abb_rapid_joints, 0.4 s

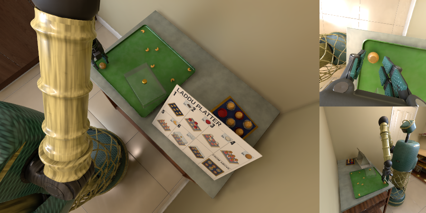R joints 143 0 32 122 140 30 -1, 560 25 70, 1 0 -100, 89 -46 0, 48. Torso joints 599. Base. Camera 225 -447 930, 27 8 -96, 42 -91 4
MoveAbsJ [142.6,-0.2,32.0,122.5,140.5,30.1,-0.6], vmax, fine, tool0;
g_MoveTo 48.0;
Set_torso [598.7];
Set_base [0.0,0.0,0.0];

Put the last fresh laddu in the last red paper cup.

MoveAbsJ [142.3,-0.4,31.7,122.6,140.1,29.3,-0.4], vmax, fine, tool0;
